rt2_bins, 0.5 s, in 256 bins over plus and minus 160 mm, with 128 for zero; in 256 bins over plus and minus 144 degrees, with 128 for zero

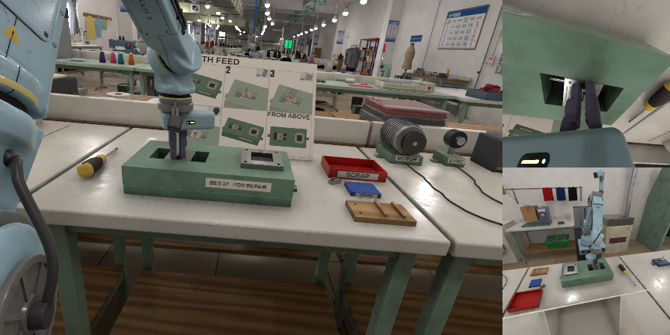R 562 -16 77, 0 0 -100, -44 90 0, 7. Base. Camera -56 -173 298, 93 -1 -36, 3 -100 8

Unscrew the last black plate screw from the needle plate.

0 126 125 128 128 128 185 255 128 128 128
